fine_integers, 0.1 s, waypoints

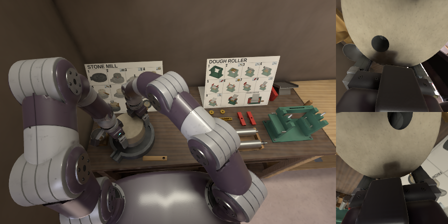R 451 118 118, 0 0 -100, 68 73 0, 94. L 345 216 117, 0 0 -100, -68 -74 0, 94. Base. Camera 15 -2 797, 57 -4 -82, -6 -100 0
45074,11822,11809,-11496,-29225,-26,9400,34513,21567,11659,29265,-11418,-71,9400,0,0,0

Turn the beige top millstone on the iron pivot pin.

44461,12295,11802,-11552,-29163,23,9400,35257,21232,11850,29255,-11489,-57,9400,63,40,-7
